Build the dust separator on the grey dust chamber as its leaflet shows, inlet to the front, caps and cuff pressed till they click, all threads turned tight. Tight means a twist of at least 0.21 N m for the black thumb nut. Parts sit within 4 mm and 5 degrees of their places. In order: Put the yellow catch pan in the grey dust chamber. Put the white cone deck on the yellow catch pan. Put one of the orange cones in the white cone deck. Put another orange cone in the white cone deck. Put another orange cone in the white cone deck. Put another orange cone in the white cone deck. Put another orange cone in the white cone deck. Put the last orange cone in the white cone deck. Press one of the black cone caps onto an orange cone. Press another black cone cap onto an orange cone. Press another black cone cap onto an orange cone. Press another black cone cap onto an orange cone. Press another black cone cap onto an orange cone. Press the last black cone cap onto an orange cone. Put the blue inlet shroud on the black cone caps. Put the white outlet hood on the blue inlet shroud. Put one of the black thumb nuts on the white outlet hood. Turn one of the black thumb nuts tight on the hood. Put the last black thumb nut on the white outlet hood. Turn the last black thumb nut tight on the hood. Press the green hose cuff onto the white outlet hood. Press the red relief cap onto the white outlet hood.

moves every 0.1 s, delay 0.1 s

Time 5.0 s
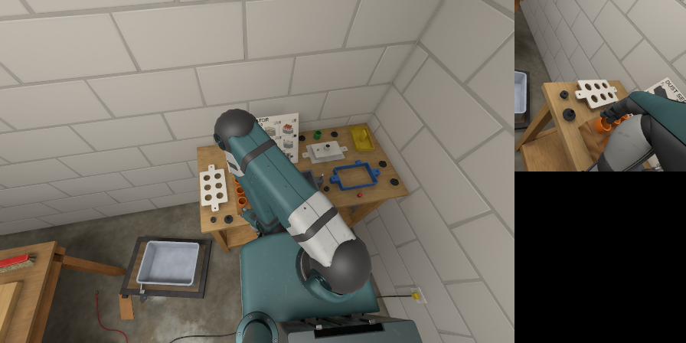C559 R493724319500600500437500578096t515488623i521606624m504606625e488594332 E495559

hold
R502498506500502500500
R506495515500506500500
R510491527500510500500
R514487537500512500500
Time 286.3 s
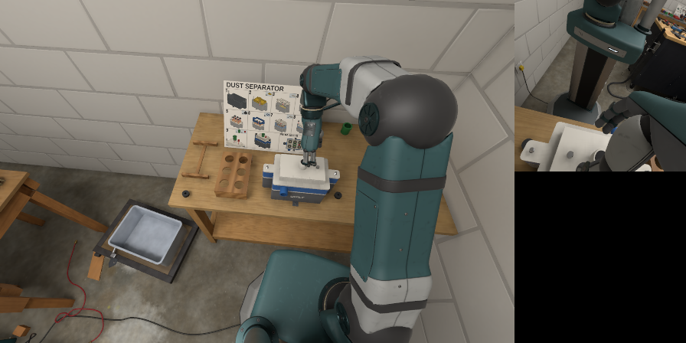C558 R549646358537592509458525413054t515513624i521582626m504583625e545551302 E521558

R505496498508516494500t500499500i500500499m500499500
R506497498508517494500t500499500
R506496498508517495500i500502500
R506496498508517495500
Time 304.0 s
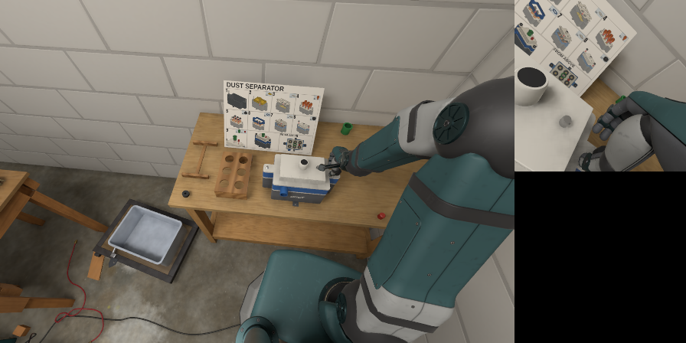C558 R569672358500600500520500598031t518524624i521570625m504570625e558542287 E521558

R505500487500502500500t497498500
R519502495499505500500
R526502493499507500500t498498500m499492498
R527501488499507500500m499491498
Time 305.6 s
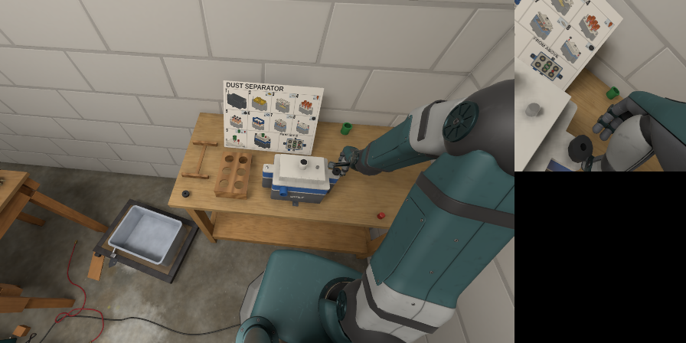C558 R577672360500600500526500596033t510522624i521570625m504570626e561543288 E521558

R478500510500495500500t508503501
R481500503501496500500t511508500
R486500490501497500500t509513500
R489499479t505511499
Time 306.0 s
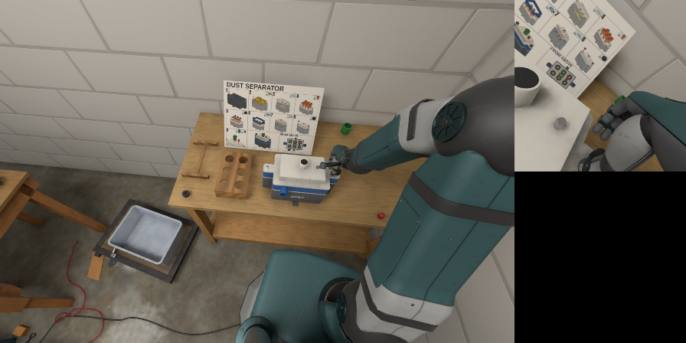C558 R570672360500600500520500598034t516521625i521570625m504570626e559543288 E521558

R493499477t499502500
R505500487500503500500t497498500
R519502495499505500500
R527502493499507500500m500492498
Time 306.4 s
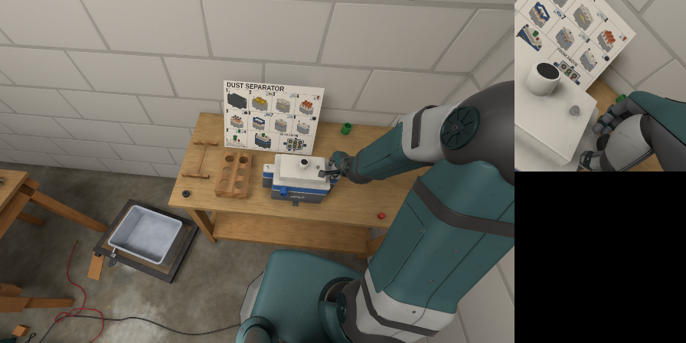C558 R570671354500600501521499598034t516525625i521570625m505577627e558541284 E521558

R527501488499508500500m500490497
R520500496m500492498
R514500511i499490499m500499500
R509501522i499492499m500502501
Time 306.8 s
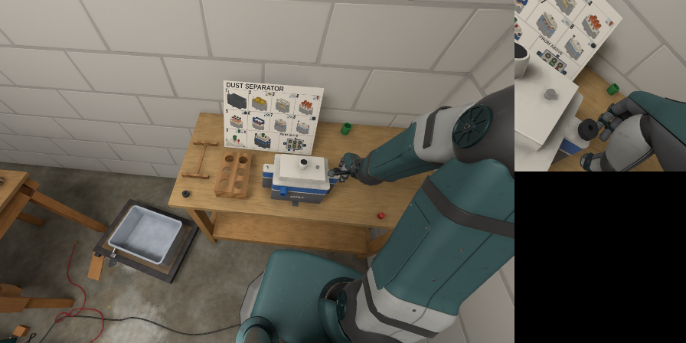C558 R578672353500600500528500596032t515524625i521573626m504567624e561541285 E521558

R504501523500500500500i500498500
R494500512501498500500i500501500
R483499502501496500500m500501500
R478499504500494500500
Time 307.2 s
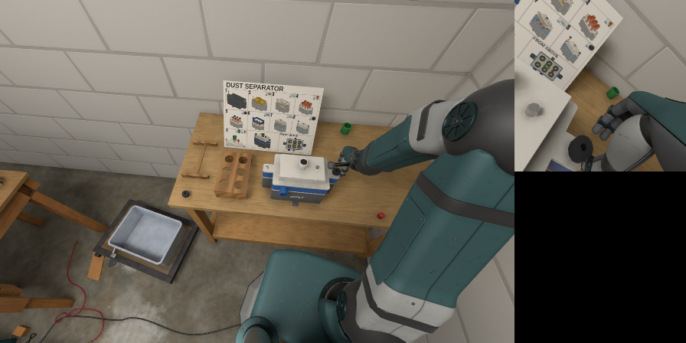C558 R577672360500600500527500596033t510521624i521569625m504570625e561543288 E521558

R478500510500494500500t508503500
R482500503t511509500
R486500490501498500500t509513499
R489499479t505511498
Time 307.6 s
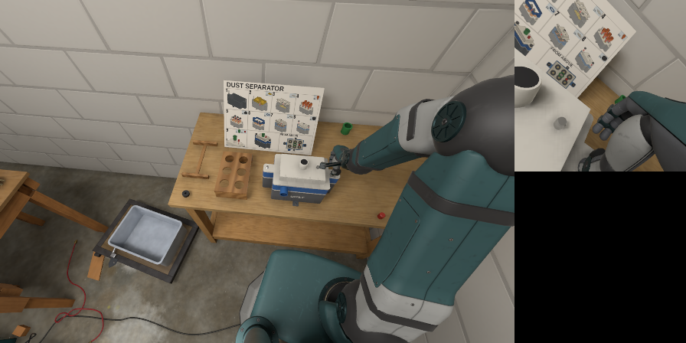C558 R570672360500600500520500598034t516521625i521570625m504570625e559543288 E521558

R493499477t499502500
R506500487500502500500t497498500
R519502495499505500500
R526502493499507501500m499492498
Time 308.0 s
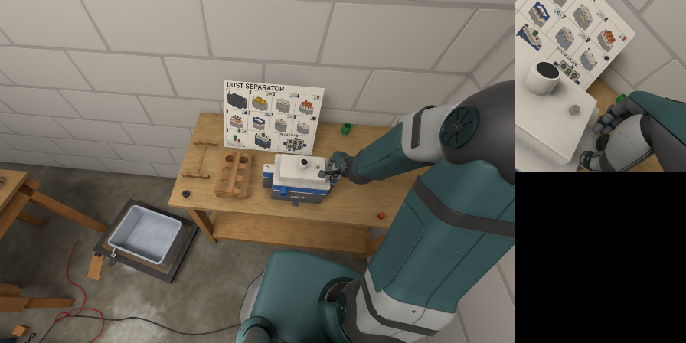C558 R570672354501600501521499598033t517525624i521570625m505577627e558541285 E521558

R527501488499508501500t499499500m499490498
R521501496m500492498
R514500511i499491499m500498500
R509500522i499492499m500502500
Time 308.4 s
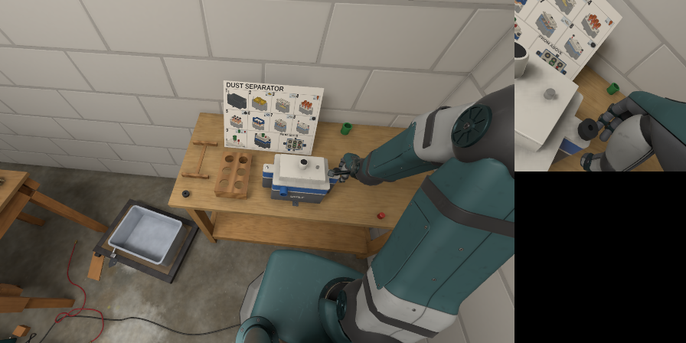C558 R578672354500600500529500596031t515524624i521573626m504567625e561541285 E521558

R504500523500499500500i500498500m500503501
R494500512501497500500i500501500
R483500502501496500500
R478500504500495500500
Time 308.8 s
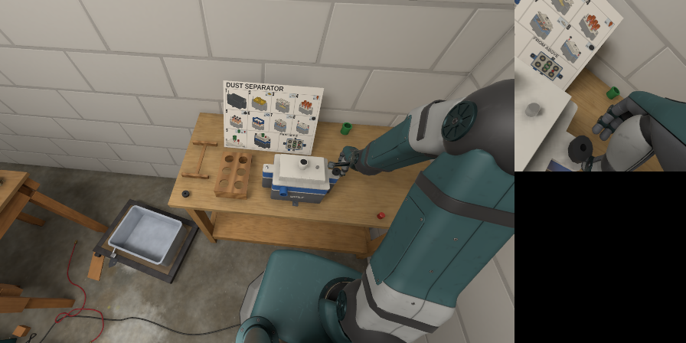C558 R577672360500600500527500596033t510521624i521569625m504570625e561543289 E521558

R478500510500495500500t508503501
R482500503501496500500t511508500
R486500490501497500500t510513499
R489500479t506511499
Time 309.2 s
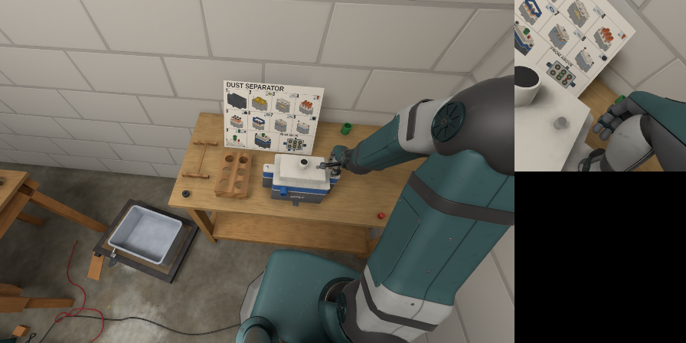C558 R570672360500600500520500598035t516521625i521570625m504570625e559543289 E521558

R493499477t500502500
R506500487500503500500t497498500
R519501495499505500500t496497500
R526501493499507500500m499492498
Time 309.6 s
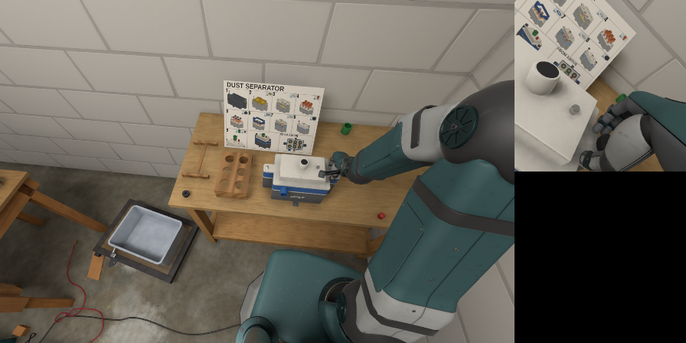C558 R570672354500600501521499598034t517525624i521570625m505577627e558541285 E521558

R526501488499507500500m499491497
R520501497500505500500m500492497
R514501509i499490499m500499500
R508500511i499492499m500502501
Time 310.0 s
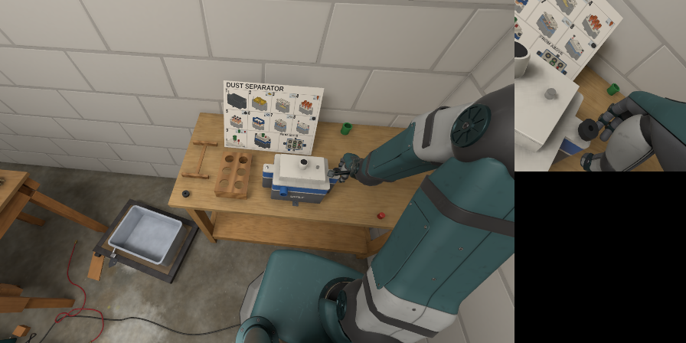C558 R578672354500600501529499596031t515524624i521573626m504568624e561541285 E521558

Ri500498500
Ri500501500
hold
R500500502
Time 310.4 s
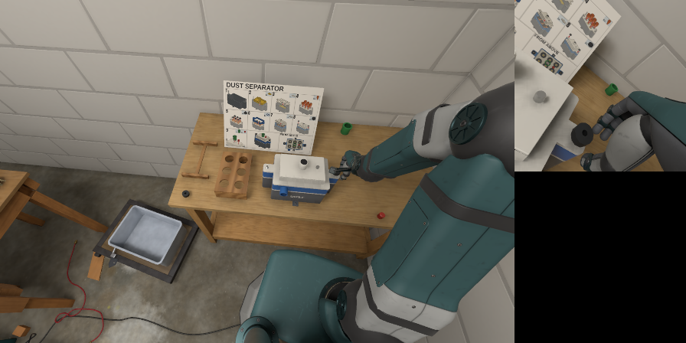C558 R579672356500600500529500596031t515524624i521569625m504570625e562542286 E521558

R501501511
R501500518500499500500
R493500512500497500500
R483500503500496500500
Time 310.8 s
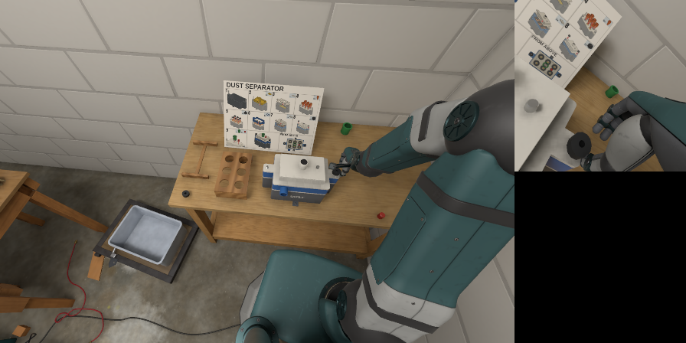C558 R579672360500600500528500596033t514522624i521570625m504570625e562543288 E521558

R477500504500495500500
R477500510500495500500t509503500
R481500503500496500500t512508500
R486500490t510513499
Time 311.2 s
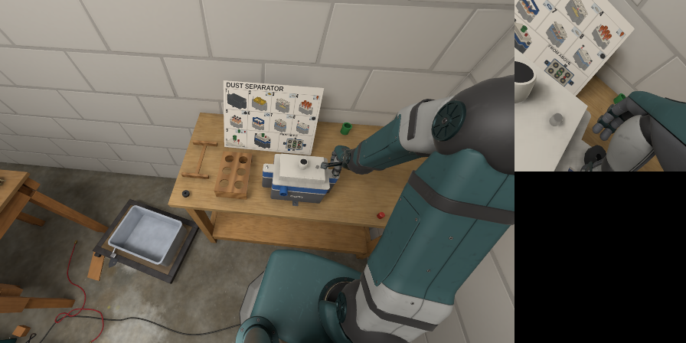C558 R571672362500600500521500598041t513515625i521570625m504570625e560543290 E521558

R489499479501499500500t505510499
R493499477t499502500
R506500487500502500500t497498500
R519502496499505500500
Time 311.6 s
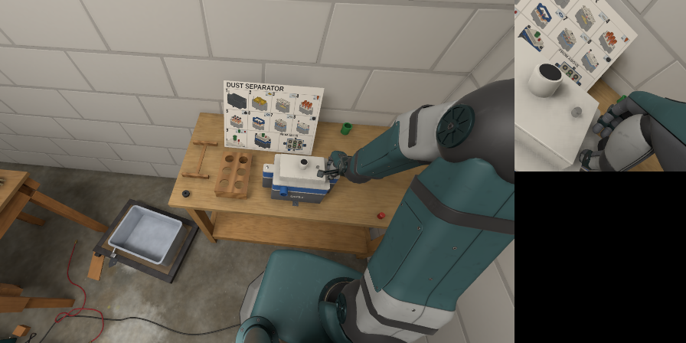C558 R568672354501600501519499598032t518526624i521570625m504576626e558541286 E521558

R526502493499507501500m500492498
R527501488499508501500m500491498
R520501496m500492499
R514501510t499500501i499491499m500499500
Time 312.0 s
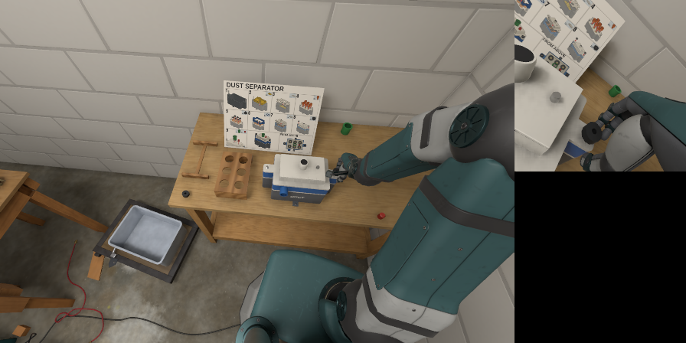C558 R576672352500600500528500596035t516523624i522577626m504569625e560541285 E521558

R509501521i499492499
R505500523500499500500i500498500m500503501
R494500512500497500500i500501500
R483499502500496500500m500501500
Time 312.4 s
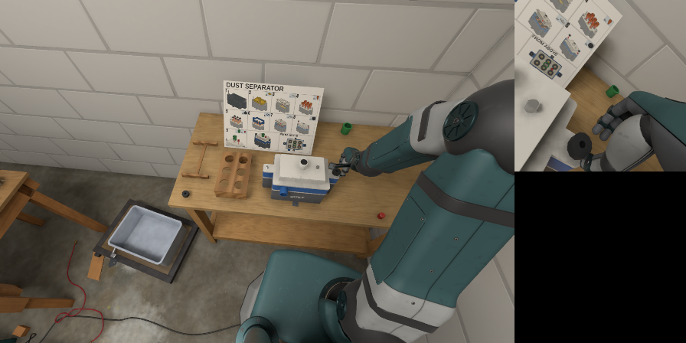C558 R579672360500600500528500596033t513521625i521568625m504570625e562543288 E521558

R478500504501495500500t504503499
R478500510501495500500t509503499
R482500504500496500500t511509499
R486500490500498500500t509513499
